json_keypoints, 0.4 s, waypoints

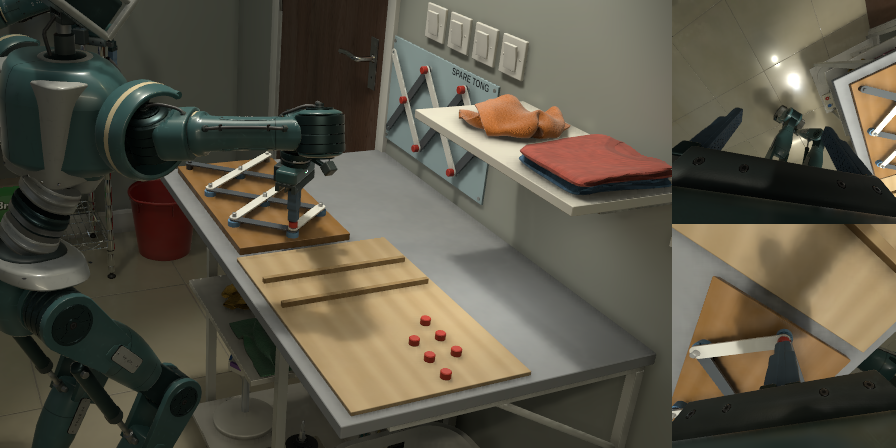R 395 -274 67, 0 0 -100, -94 -35 0, 0. L 330 358 253, 0 0 -100, 42 -91 0, 110. Base. Camera -916 -1443 862, 71 57 -42, 65 -76 7
{"right": {"points": [394.4, -274.1, 187.2, 404.0, -270.7, 67.2, 385.2, -277.6, 67.2]}, "left": {"points": [330.2, 358.2, 373.3, 358.0, 299.5, 253.3, 302.9, 417.2, 253.3]}, "base": [0.0, 0.0, 0.000]}

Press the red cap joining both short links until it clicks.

{"right": {"points": [394.4, -274.1, 169.8, 404.0, -270.7, 49.9, 385.2, -277.6, 49.8]}, "left": {"points": [330.4, 358.2, 373.0, 358.1, 299.4, 253.0, 303.1, 417.2, 253.0]}}
